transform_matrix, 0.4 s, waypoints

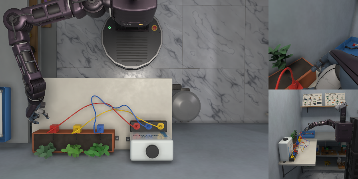R 561 -432 183, 61 33 -72, 47 -88 0, 25, tips 12 13 105, 12 66 106, 5 36 62, -9 34 55, -18 32 50. Base. Camera 397 -21 1207, 2 2 -100, 0 100 2
matrix: 0.632 0.472 0.615 0.561 0.342 -0.881 0.325 -0.432 0.696 0.005 -0.718 0.183; gripper: 0.025; thumb: 0.012 0.013 0.105; index: 0.012 0.066 0.106; middle: 0.005 0.036 0.062; ring: -0.009 0.034 0.055; little: -0.018 0.032 0.050
base: 0.000 0.000 0.000

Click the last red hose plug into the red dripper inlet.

matrix: 0.632 0.474 0.613 0.486 0.343 -0.880 0.328 -0.433 0.695 0.003 -0.719 0.226; gripper: 0.026; ring: -0.009 0.033 0.055; little: -0.018 0.032 0.049
